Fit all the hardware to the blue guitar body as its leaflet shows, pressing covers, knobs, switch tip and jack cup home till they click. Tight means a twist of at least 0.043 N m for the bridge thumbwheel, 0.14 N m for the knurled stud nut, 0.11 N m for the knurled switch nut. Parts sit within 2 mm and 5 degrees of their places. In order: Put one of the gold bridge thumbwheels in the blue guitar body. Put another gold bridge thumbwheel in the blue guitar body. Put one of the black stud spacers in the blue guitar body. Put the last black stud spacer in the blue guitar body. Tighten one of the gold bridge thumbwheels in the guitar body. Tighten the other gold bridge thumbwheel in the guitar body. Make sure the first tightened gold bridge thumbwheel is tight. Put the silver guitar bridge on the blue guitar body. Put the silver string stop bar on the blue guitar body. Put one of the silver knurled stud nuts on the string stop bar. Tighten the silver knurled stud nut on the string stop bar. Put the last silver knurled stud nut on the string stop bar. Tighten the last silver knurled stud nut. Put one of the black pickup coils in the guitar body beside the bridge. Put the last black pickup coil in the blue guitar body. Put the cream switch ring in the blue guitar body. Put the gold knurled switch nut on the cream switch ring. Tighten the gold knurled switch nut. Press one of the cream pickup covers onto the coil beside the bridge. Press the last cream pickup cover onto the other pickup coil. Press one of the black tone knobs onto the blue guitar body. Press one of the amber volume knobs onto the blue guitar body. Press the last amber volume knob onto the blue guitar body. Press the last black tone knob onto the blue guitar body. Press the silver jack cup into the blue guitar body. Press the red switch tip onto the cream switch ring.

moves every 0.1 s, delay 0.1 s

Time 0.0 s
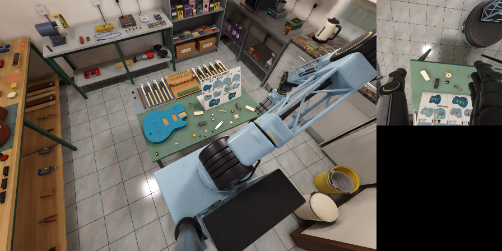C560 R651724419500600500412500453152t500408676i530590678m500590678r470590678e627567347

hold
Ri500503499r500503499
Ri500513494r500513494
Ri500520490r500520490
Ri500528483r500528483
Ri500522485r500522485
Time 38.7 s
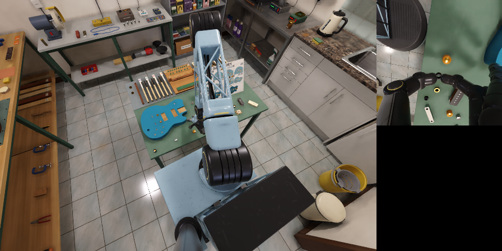C560 R516760395498600503441496581007t500483658i530616664m500513661r470617664e510574401

R433483510499495500500
R433487510500495500500
R432490510500495500500
R431492509500495500500
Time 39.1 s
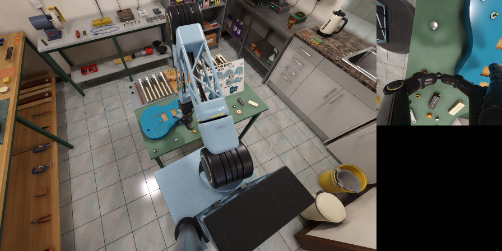C560 R489753399498600502436497577007t500483658i530616664m500513661r470617664e490568392

R431494511500495500500
R431496511500495500500
R431499510500495500500
R431501509500495501500
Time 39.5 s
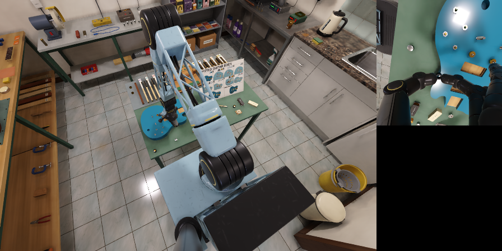C560 R461751403498600502431498572007t500483658i530616664m500513661r470617664e473568384

R437504509501496501500
R448509508501497501500
R463512505500498500500
R480513503500498500500
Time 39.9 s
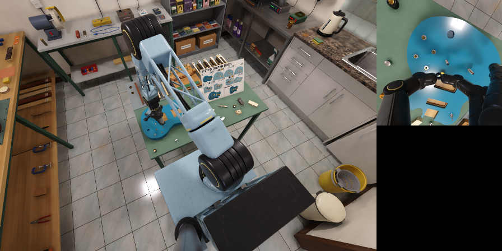C560 R437753406498600502427497569007t500483658i530616664m500513661r470617664e461574379

R493511502
R499506501501500501500
hold
hold
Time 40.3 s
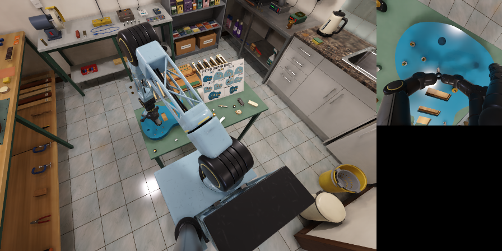C560 R434757407498600502427497568007t500483658i530616664m500513661r470617664e459577379

hold
hold
R500500499
R500501498
R500502499
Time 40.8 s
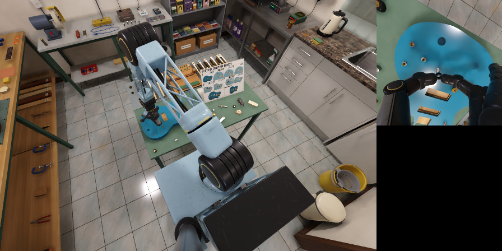C560 R434757407498600502427497568007t500483658i530616664m500513661r470617664e459577379

R501503500
hold
R500502500
hold
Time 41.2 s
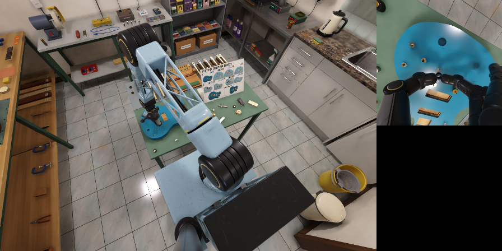C560 R434758406498600502427497568007t500483658i530616664m500513661r470617664e459578379

R500502499
hold
R501502500
R500504500
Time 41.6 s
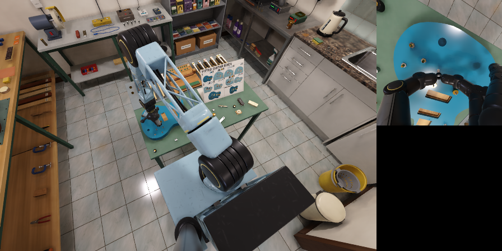C560 R434759406498600502427497568007t500483658i530616664m500513661r470617664e459579379

R500506500
R500506500
R500505500
R500505500
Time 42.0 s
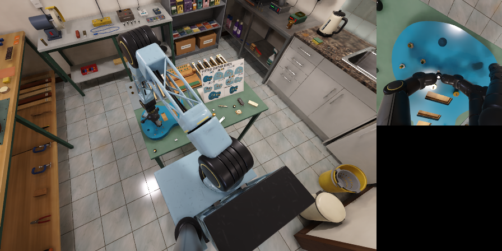C560 R434761406498600502427497568007t500483658i530616664m500513661r470617664e458581380

R500505500
R500505500
R500505500501500501500
R500506500
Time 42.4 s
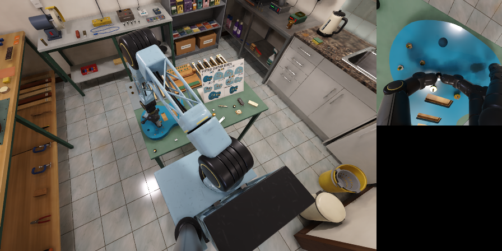C560 R434763406498600502427497568007t500483658i530616664m500513661r470617664e458583381

R501505500
R500504500
R500502500
hold
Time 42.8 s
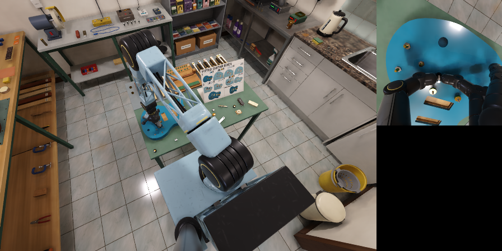C560 R434765406497600503427496568007t500483658i530616664m500513661r470617664e457584381

hold
Rt500501500m500498499r500501499
Rt500501500m500499500r500501500
Rt500499500m500501500
Rr500501499
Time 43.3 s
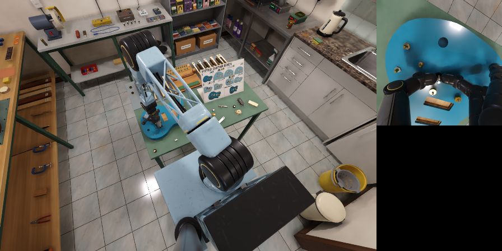C560 R434765406497600503427496568007t500483658i530616664m500513661r470616664e457584381

Rt500498500m500502500
Rt500497500i500503498m500504500r500503498
Rt500498500i500506496r500505496
Ri500507495r500505495
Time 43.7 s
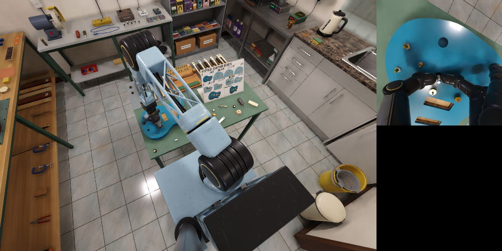C560 R434765406497600503427496568012t500481658i530617663m500516661r470619662e457584381

Ri500505496r500504496
Rr500503497
Ri500502498m500500499
hold
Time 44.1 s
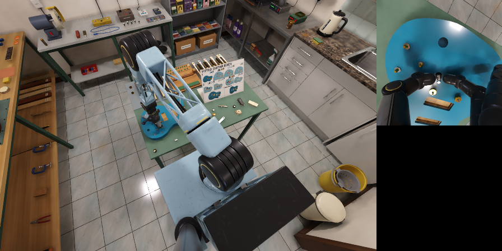C560 R434765406497600503427496568014t500480658i530623659m500517660r470624657e457584381

Rr500501499
Ri500502498
hold
R501497500i500503497
R501491499
R508485499500506500500t500499500m500502500
R522482499500516500500
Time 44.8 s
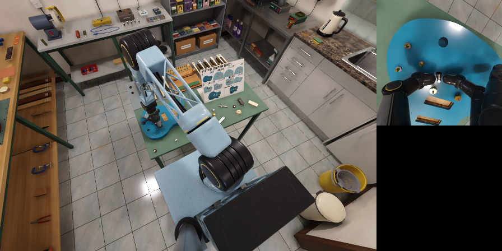C560 R434763406497600503427496568014t500480658i530622659m500517660r470625657e458581380

R539482500500529500500
R554487500499540500500
R562492499499546500500
R566497499499548500500
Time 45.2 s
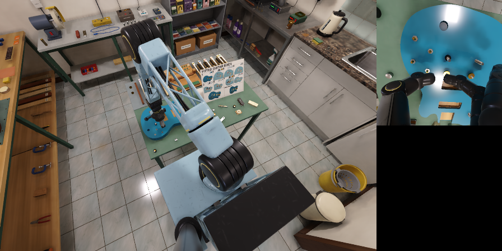C560 R451757406498600504464496593017t500479658i530622659m500519660r470625657e467574383

R566499499500549500500
R566500499500549499500
R566500499499549499500
R566500499499549500500
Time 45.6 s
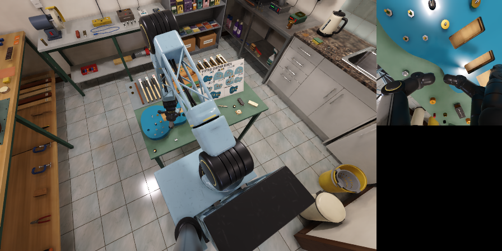C560 R478756406501600504533496594017t500479658i530622659m500519660r470625657e483572391

R567500499500549500500
R566500500500548500500
R565501499500548500500
R566503499499549500500
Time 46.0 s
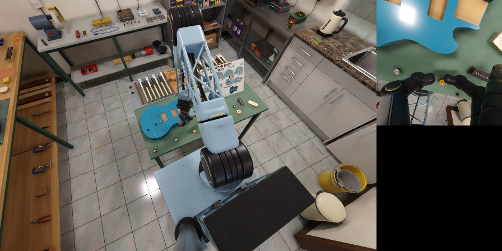C560 R505756406503600502586496551017t500479658i530622659m500519660r470625657e509571400

R566505499499548500500
R565507500500547500500
R564510499500547500500
R564515499500547500500
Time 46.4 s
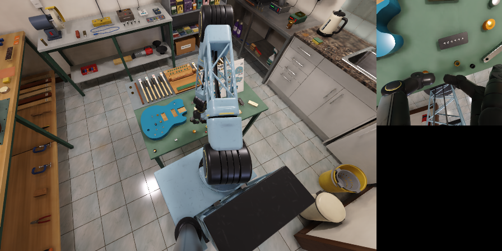C560 R531758405503600499599497484017t500479658i530622659m500519660r470625657e537574403

R559520499500544500500
R547525499500535499500
R532527499500523499500
R515523500500511500500
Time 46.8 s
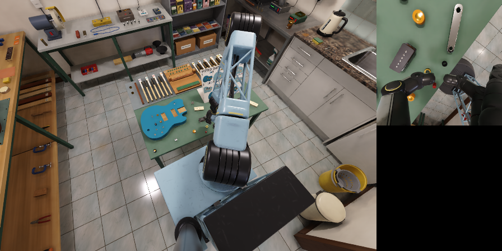C560 R553767405502600497574496433017t500479658i530622659m500519660r470625657e558584404

R504515500
R500507501
hold
hold
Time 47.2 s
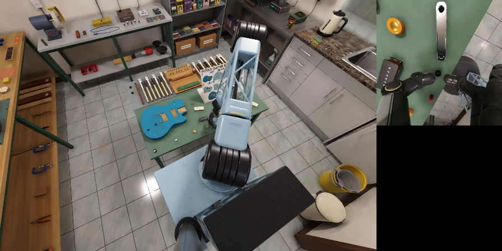C560 R556773405502600497570496429017t500479658i530622659m500519660r470625657e562588404

hold
hold
R499502500501500499500
R499504500
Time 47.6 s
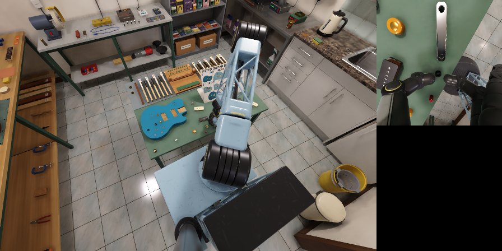C560 R555773405502600497571496429017t500479658i530622659m500519660r470625657e563588404

R500505499
R500503500
R500503500
R500503500
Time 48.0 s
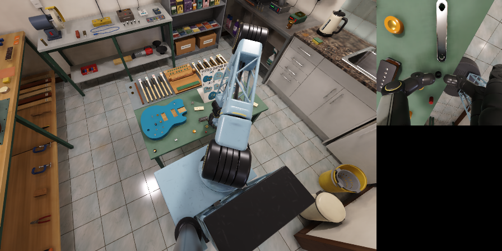C560 R555775405503600497571496429017t500479658i530622659m500519660r470625657e564590404

R500503500
R500502500
hold
hold
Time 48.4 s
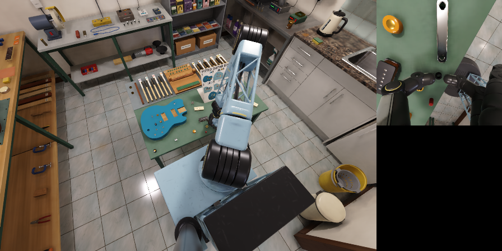C560 R555776405503600498571496429017t500479658i530622659m500519660r470625657e565591404

Rt500502500i500502498m500499500
Rt500505500m500496500
Rt500505500m500495500
Rt500505500i500503497m500495500
Rt500504500m500495500
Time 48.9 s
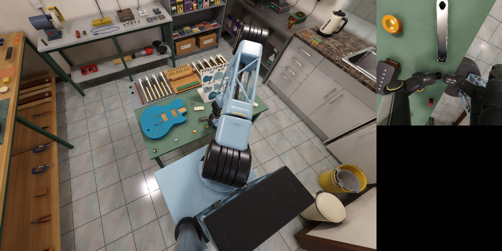C560 R555776405503600498571496429009t500483658i530621660m500516660r470625657e565591404

Rm500495500
Rt500500499i500503497m500498499r500498502
Ri500501499m500498498r500496504
Rr500495505
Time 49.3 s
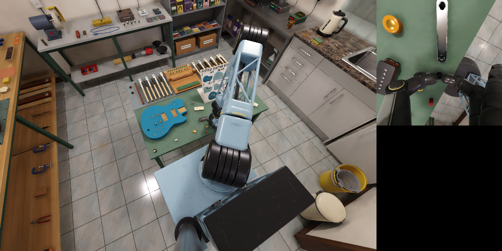C560 R555776405503600498571496429007t500484659i530620661m500514661r470624657e565591404

Ri500500499r500494505
Ri500501499r500497502
hold
Rr500498502
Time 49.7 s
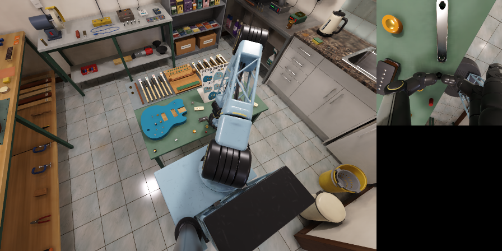C560 R555776405503600498571496429007t500483658i530616664m500514660r470618663e565591404

hold
R500495500
R499489499i500503498r500501499
R497477500
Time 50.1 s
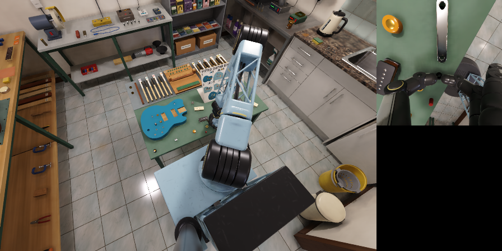C560 R555775405503600498571496429007t500483658i530617664m500514660r470617664e564589404

R492468501
R480465503
R465470504500499500500
R457475506
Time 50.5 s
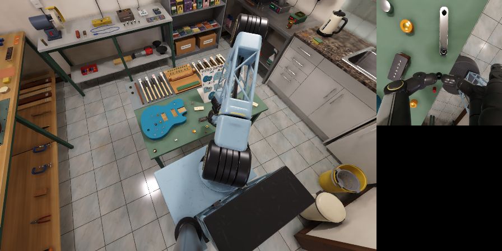C560 R550762406503600498571497429007t500483658i530619662m500514660r470616665e552576402

R457482506
R459486506499499500500
R460489506499498500500
R458490507
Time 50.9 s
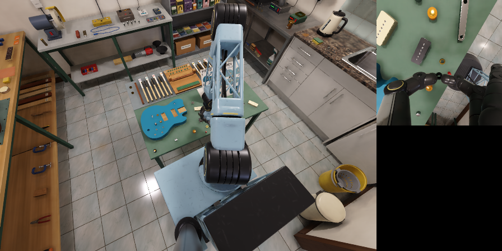C560 R533755408502600498572497430007t500483658i530619662m500514660r470616665e525570401

R457492506e436495490
R455493506500499500500e442496487
R450493508e441497484
R442493509500498500500e439498480
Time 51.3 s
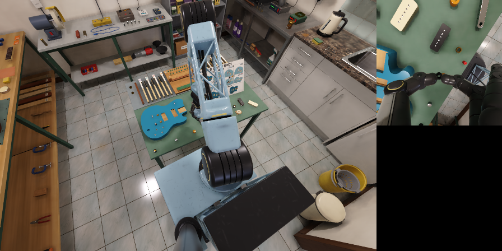C560 R515752411502600498573497431007t500483658i530619662m500514660r470616665e500568396

R436494509e441499478
R434496510500498499500e444502477
R435497510
R435498510500499500500
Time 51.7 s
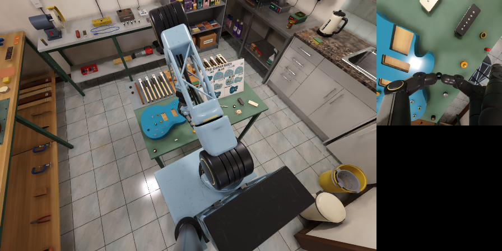C560 R489749415503600498574496433007t500483658i530619662m500514660r470616665e477568386

R434500509501498501500
R433500510
R433500510
R432501510500499500500
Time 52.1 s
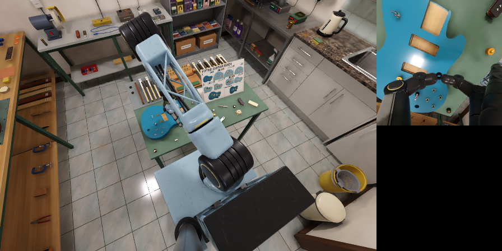C560 R462749419503600498575497434007t500483658i530619662m500514660r470616665e455574374

R433503510500498500500
R435506510
R444510509501498501500
R454515507
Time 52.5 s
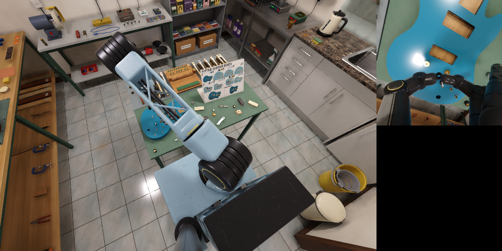C560 R435751422503600497577496436007t500483658i530619662m500514660r470616665e439585363

R472516505
R487515502
R497510501
hold
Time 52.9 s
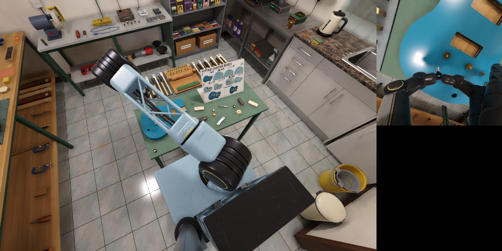C560 R425757424503600498577496437007t500483658i530619662m500514660r470616665e436592362

hold
hold
hold
hold
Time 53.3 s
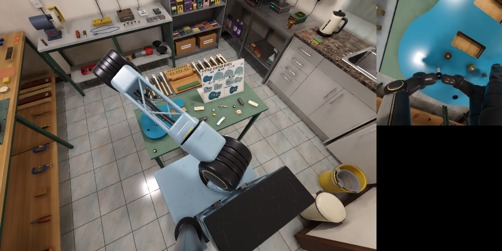C560 R425758424502600498577497437007t500483658i530619662m500514660r470616665e436592362

hold
R501500501
R501501502
hold
R500501501
R500501500
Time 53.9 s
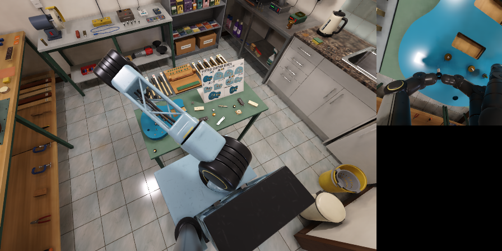C560 R425758425502600498577497437007t500483658i530619662m500514660r470616665e436592363

R500502500
R500502500
hold
R500501500
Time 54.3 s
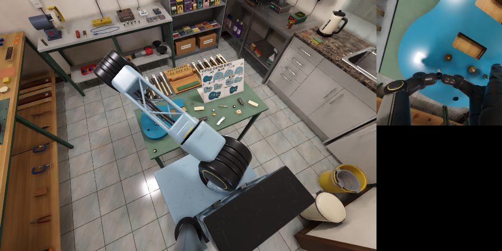C560 R425759425502600498577497437007t500483658i530619662m500514660r470616665e436593363

R501502500
R501504500
R500505500
R500506500
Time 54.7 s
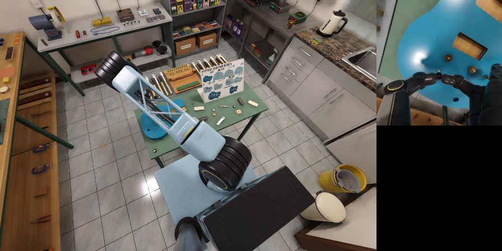C560 R425760425502600498577497437007t500483658i530619662m500514660r470616665e436594363

R500506499
R501506500t500502499m500499500
R501505500
R500505500
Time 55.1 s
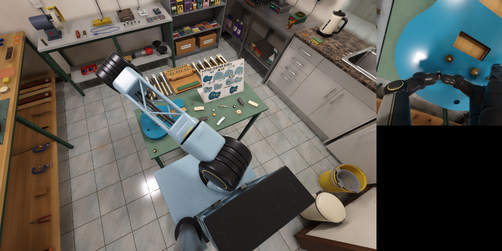C560 R425762425502600498577497437007t500483658i530619662m500514660r470616665e436596364

R500505500
R500505500t500501499
R500505500
R500504500m500498499
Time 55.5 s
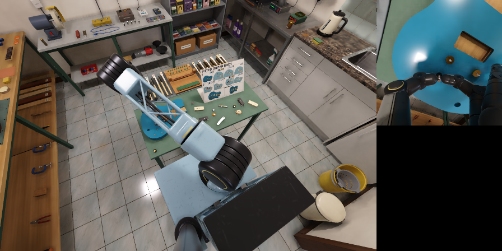C560 R425764425502600498577497437007t500484658i530619662m500515660r470616665e436598364

R501503500
hold
hold
hold
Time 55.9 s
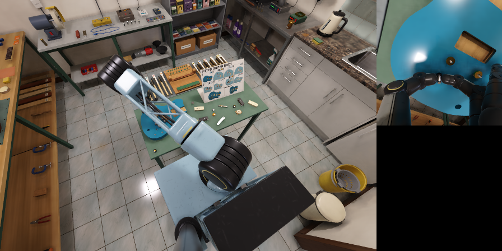C560 R425765425502600498577497437007t500483658i530619662m500514660r470616665e436599365

Rm500499500r500503498
Rt500501500r500501499
Rt500499500m500501500r500499500
Rr500499501
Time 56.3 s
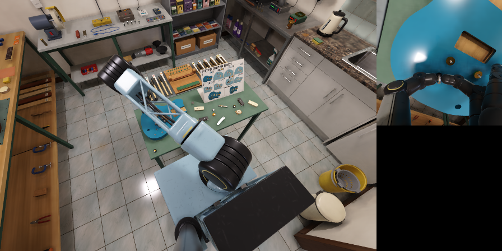C560 R425765425502600498577497437007t500483658i530619662m500514660r470616664e436599365

Rt500498500m500502500r500498502
Rt500498500m500502500
Rt500498500i500503498m500502500r500504497
Ri500504496r500508494
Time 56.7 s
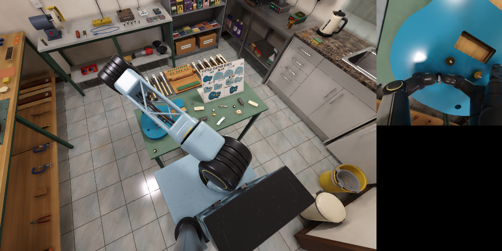C560 R425765425502600498577497437011t500481658i530620661m500516660r470615665e436599365

Ri500504496m500501500
Ri500504496r500506495
Ri500505496
Rr500503497
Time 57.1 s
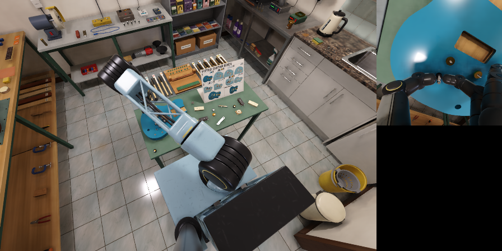C560 R425765425502600498577497437013t500481658i530621661m500517660r470623659e436599365

Ri500505496
R500498499i500502498
R500494499r500501499
R500488500
